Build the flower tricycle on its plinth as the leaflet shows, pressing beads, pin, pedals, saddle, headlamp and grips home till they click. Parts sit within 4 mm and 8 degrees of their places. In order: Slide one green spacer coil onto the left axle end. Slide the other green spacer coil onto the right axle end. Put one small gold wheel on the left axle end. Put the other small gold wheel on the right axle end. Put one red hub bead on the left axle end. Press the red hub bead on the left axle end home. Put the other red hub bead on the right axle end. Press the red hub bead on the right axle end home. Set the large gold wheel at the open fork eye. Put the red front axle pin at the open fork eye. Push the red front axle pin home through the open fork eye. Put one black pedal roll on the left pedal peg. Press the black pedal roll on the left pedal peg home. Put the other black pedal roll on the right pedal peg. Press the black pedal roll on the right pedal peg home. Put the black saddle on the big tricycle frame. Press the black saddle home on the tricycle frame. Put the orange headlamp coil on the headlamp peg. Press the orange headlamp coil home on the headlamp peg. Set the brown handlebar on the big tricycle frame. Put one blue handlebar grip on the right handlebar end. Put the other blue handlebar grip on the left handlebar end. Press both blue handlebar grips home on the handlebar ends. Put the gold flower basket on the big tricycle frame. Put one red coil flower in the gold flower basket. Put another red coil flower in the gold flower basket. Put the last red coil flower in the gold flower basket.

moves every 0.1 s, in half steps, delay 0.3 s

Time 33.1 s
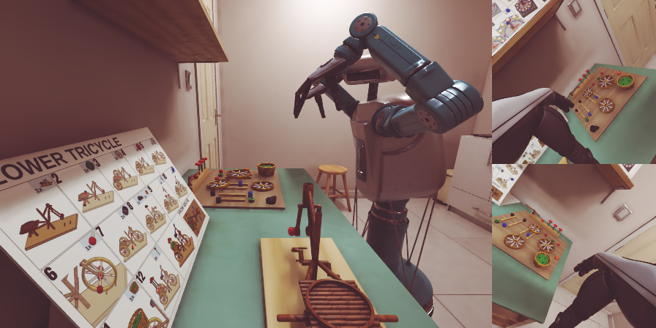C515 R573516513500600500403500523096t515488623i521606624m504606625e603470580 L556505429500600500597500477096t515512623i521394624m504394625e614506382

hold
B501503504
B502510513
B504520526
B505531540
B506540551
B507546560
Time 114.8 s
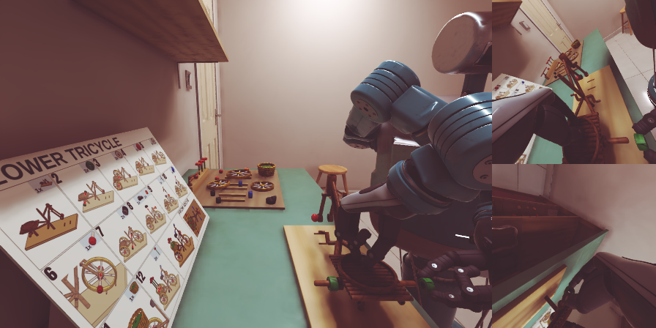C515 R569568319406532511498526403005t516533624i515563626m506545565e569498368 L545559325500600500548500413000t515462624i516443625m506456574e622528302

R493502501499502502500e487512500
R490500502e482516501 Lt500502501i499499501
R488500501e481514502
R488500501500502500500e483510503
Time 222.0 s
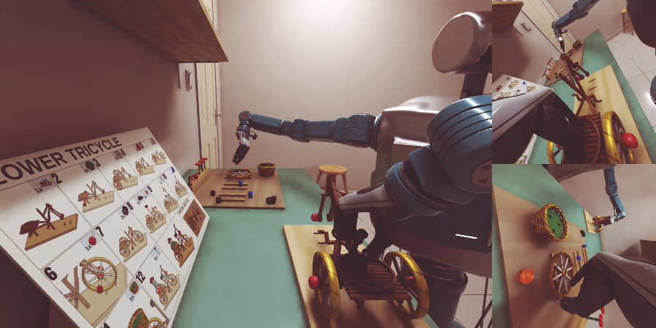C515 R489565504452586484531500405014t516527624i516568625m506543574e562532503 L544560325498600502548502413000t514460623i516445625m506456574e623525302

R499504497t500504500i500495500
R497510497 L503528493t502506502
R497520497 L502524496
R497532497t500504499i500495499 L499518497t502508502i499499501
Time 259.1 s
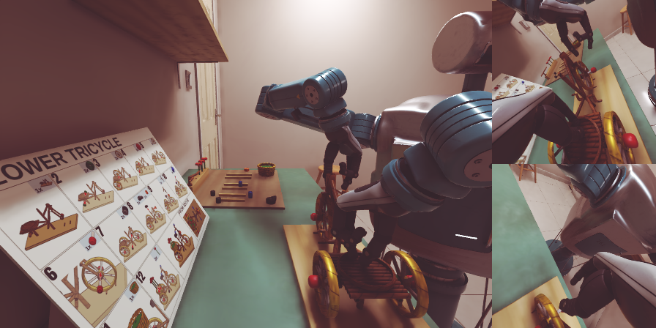C515 R554548378484597481594521526018t515524625i515571625m506543573e522504444 L544559326500600500548500413000t515463624i516444625m506456574e622523303

R476502500478522481500
R478504501480520482500
R479506502481516485500
R487506500485512489500 Lt500501500i500499501
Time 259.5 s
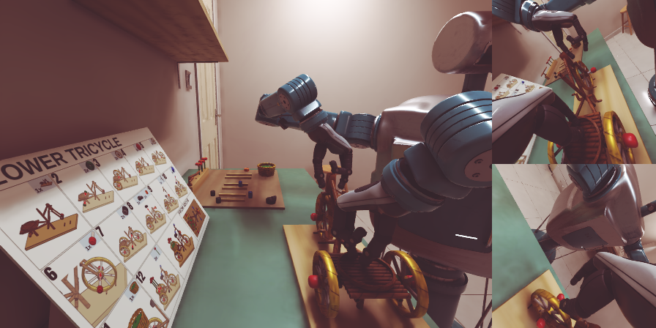C515 R550548377493595470599510510018t515524625i515571625m506543573e522509453 L544559326500600500548500413000t515462624i516443625m506456574e622523303

R491504500492508494500
hold
hold
hold
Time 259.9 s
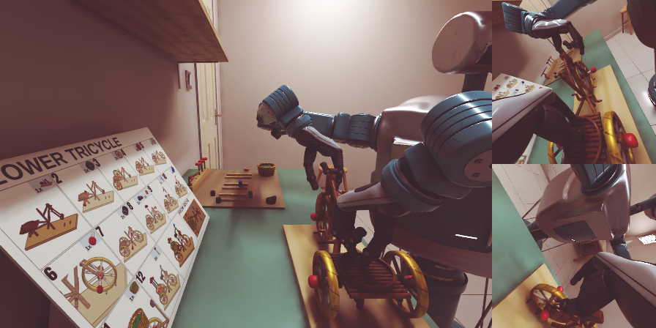C515 R547549377499591459600501499018t515524625i515571625m506543573e524515462 L544559326500600500548500413000t515463624i516444625m506456574e622523303

Lt500499500i499499500
Rt500498500i500502500m500500502
Rt500490501i501511502m500501513
Rt500478501i501523501m499516536
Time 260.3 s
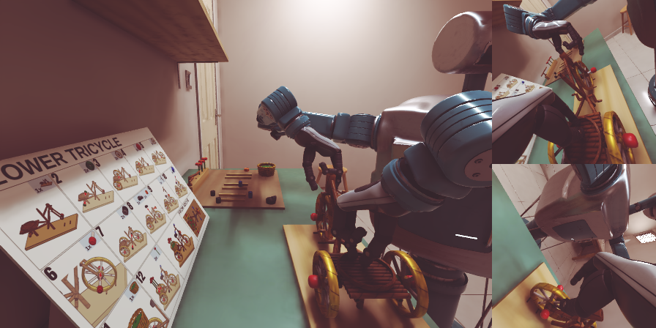C515 R547549377499591458600500498018t515524625i515571625m506543573e524515463 L544559326500600500548500413000t515463624i516444626m506456574e622523303

Rt500471500i503526500m498547548
Rt500474497i504520498m498559537
Ri504514497m499548515
Ri503507498m500523501
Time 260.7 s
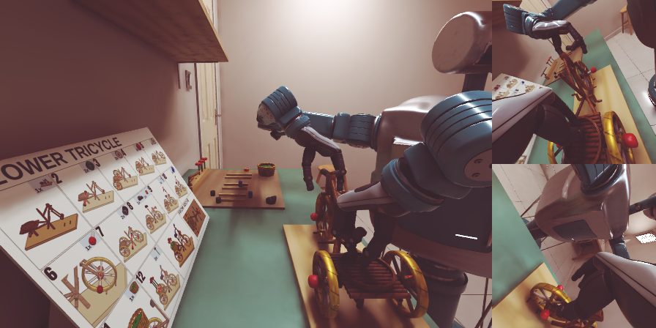C515 R547549377499591458600501498056t515504626i516592627m505557610e524515463 L544559326500600500548500413000t515462624i516444625m506456574e622523303

Rm500509499
hold
hold
Li499499501
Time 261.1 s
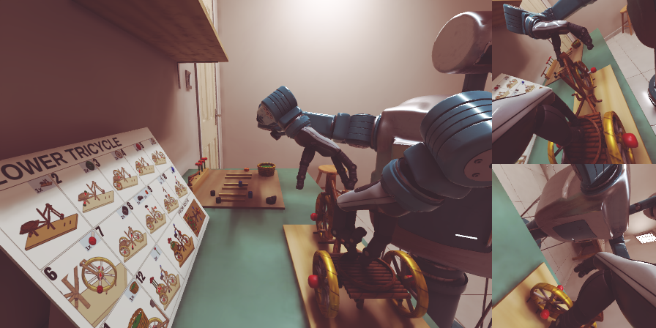C515 R547549377499591458600501498096t515489623i520605624m504604625e524515463 L544559326500600500548500413000t515462624i516444625m506456574e622523303

hold
hold
hold
hold
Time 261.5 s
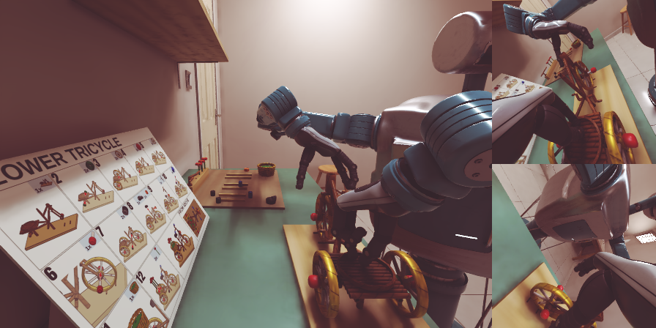C515 R547549377499591458600501498096t515488623i521606624m504606625e524515463 L544559326500600500548500413000t515462624i516444626m506456574e622523303

hold
Li500499499
hold
hold
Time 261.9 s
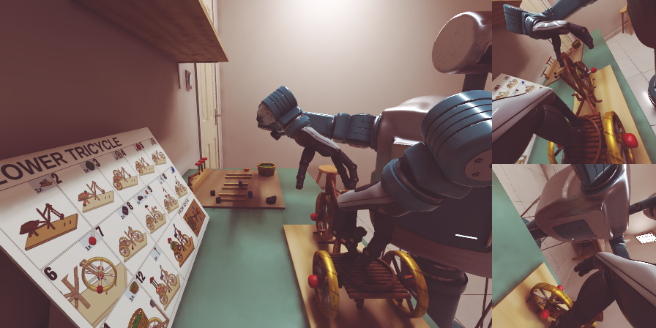C515 R547549377499591458600501498096t515488623i521606624m504606625e524515463 L544559326500600500548500413000t515462624i516444626m506456574e622523303

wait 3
Lt500501500
hold
hold
Li499499501
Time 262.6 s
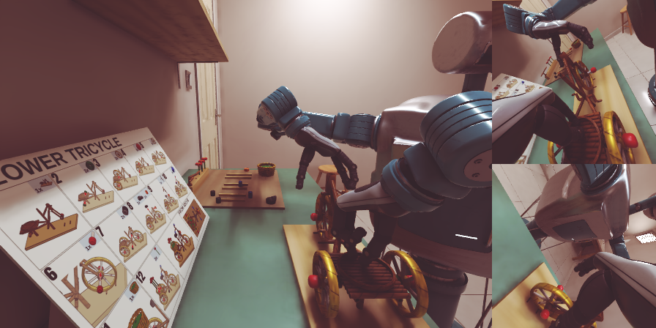C515 R547549377499591458600501498096t515488623i521606624m504606625e524515463 L544559326500600500548500413000t515462624i516443625m506456574e622523303

hold
hold
hold
hold
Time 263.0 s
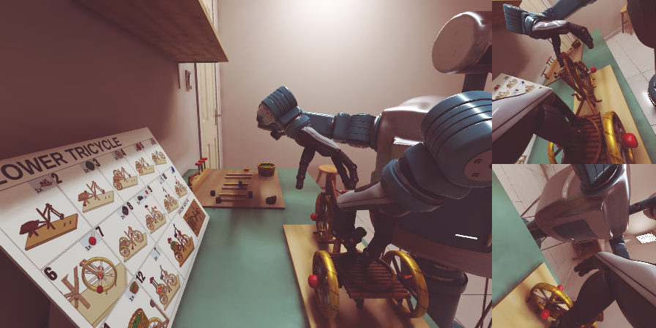C515 R547549377499591458600501498096t515488623i521606624m504606625e524515463 L544559326500600500548500413000t515463624i516444625m506456574e622523303

hold
R499506497
R501516494
R500530487
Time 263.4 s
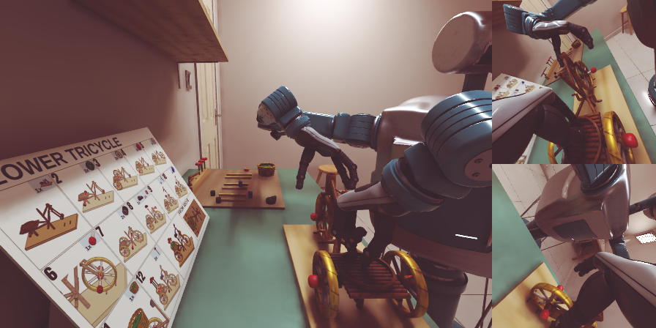C515 R547549377499591458600501498096t515488623i521606624m504606625e524515463 L544559326500600500548500413000t515463624i516444626m506456574e622523303

R500540480499500497500
R501546478e494504489
R500546480
R499538482
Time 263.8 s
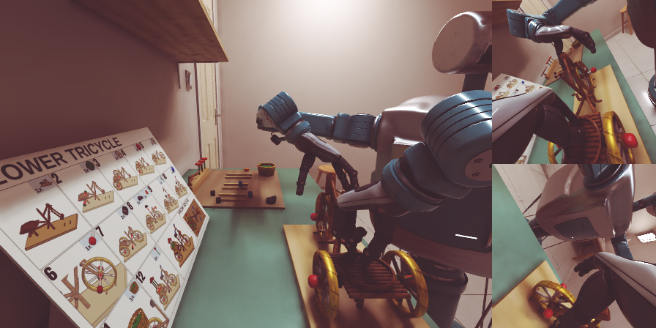C515 R547553375499591458600500498096t515488623i521606624m504606625e524516462 L544559326500600500548500413000t515463624i516443626m506456574e622523303

R500532487 Li500500499
R498520490
R499512493
hold
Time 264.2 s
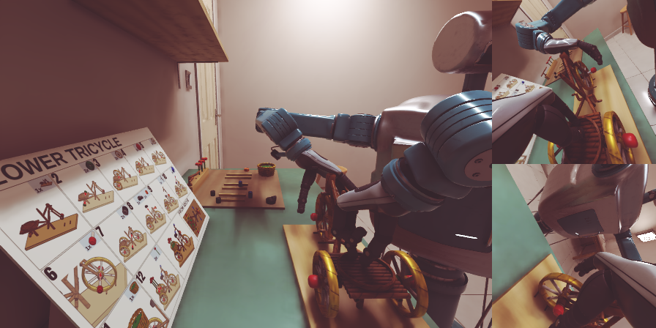C515 R547563370500591458600499498096t515488623i521606624m504606625e522518458 L544559326500600500548500413000t515463624i516443626m506456574e622523303

Lt500499500
Li500500501
hold
hold
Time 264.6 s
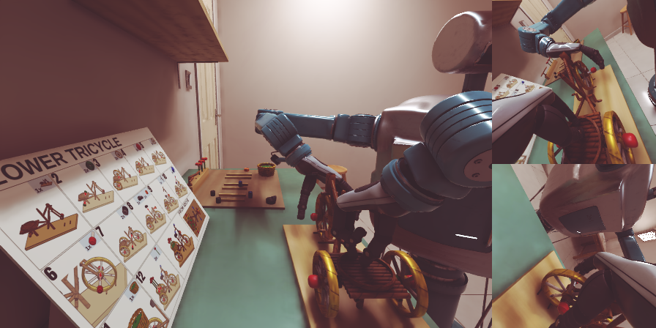C515 R547565369500591458600499498096t515488623i521606624m504606625e522518457 L544559326500600500548500413000t515463624i516444625m506456574e622523303

hold
hold
Rt500509501i500493501m500497500 Li500499500
Rt500514501i500488501m500491500
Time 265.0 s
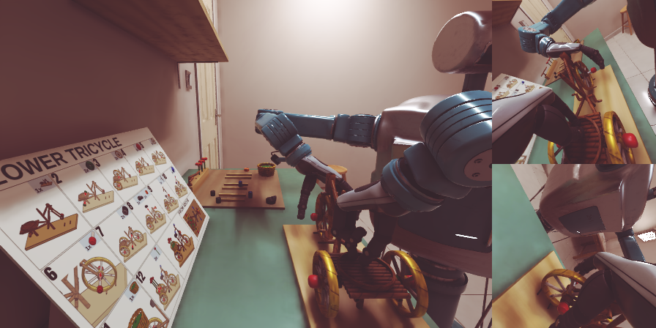C515 R547564369500591458600499498096t515488623i521606624m504606625e522518457 L544559326500600500548500413000t515462624i516444626m506456574e622523303

Rt500517501i500485501m500488500
Rt500515501i500488500m500488500
Rt500514500i500488500m500488500
Rt500501500i500501500m500488500
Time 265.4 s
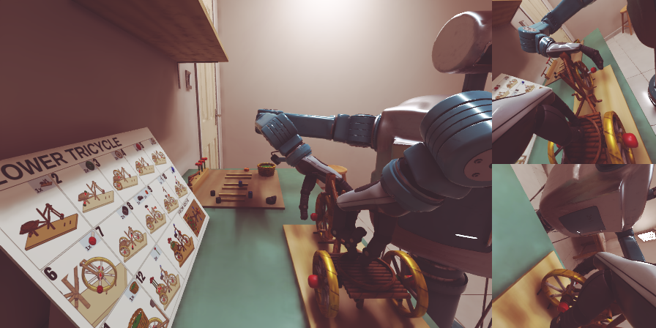C515 R547564369500591458600499498085t515499624i521596625m504601625e522518457 L544559326500600500548500413000t515462624i516444626m506456574e622523303

Rm500488500
Rt501506500i500496500m501500500
Rt501520499i500486500m501499499
Rt502535496i499478499m501495499 Li499499500
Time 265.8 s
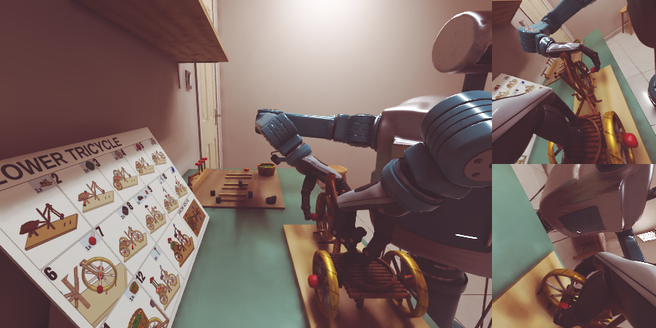C515 R547564369500591458600499498070t515504624i521591625m504588625e522518457 L544559326500600500548500413000t515462624i516444625m506456574e622523303

Rt503543491i499472497m500488498
hold
R502500501500500500500t503541490i499471496m501487498
Rt502536490i498471495m502485498
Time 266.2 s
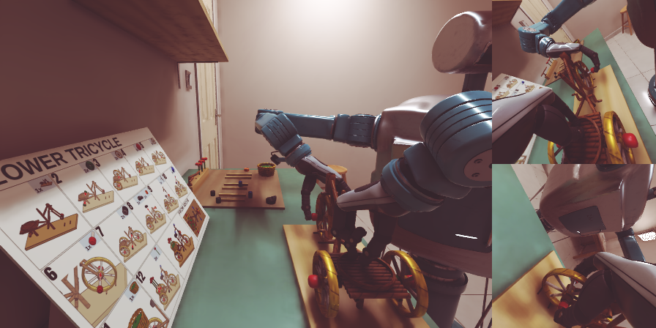C515 R546564369499591458600500498064t515509624i522589625m504586625e522518457 L544559326500600500548500412000t515462624i516444625m506456574e622523303

Rt502533491i498472495
Rt501530492i497476496m502487498
Rt501526494i497480497m502491498
Rt500521496i497483498m502493499
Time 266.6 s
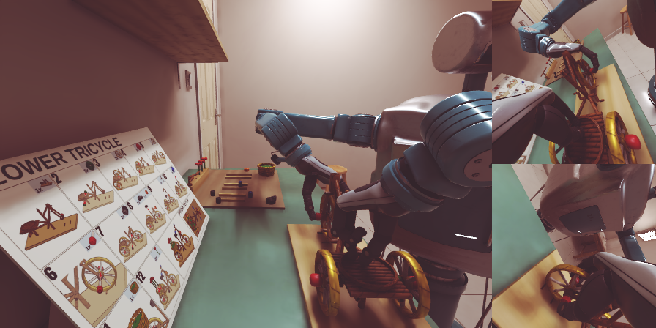C515 R546565369499591458600500497052t516517624i523584625m503583625e522518457 L544559326500600500548500413000t515462624i516444625m506456574e622523303

Rt500518497i498485499m502494499
Rt500516498i498486499m502493499
hold
Rt500520496i498484498m501492498
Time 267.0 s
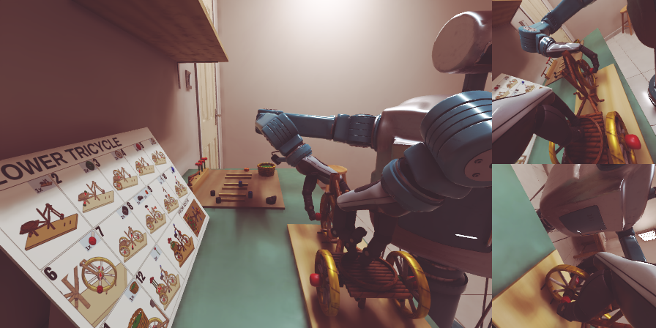C515 R547565369499591458600500497053t515516624i523584626m503583625e522518457 L544559326500600500548500413000t515462624i516443625m506456574e622523303

Rt501526494i498481497m501491498
Rt501528494i498479497m501490498
Rt501529493m502490498
R498498499t501528494i497479497
R496498500t501527494i497480497
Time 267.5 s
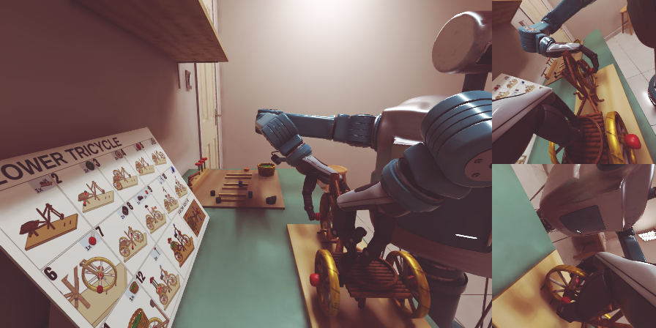C515 R546565369499591458600500497052t515515624i523583626m503582625e522518457 L544559326500600500548500413000t515462624i516443625m506456574e622523303

Rt501526494
R496500500t501525494i497481497m502491498
Rt501524495i497482498
R496498500
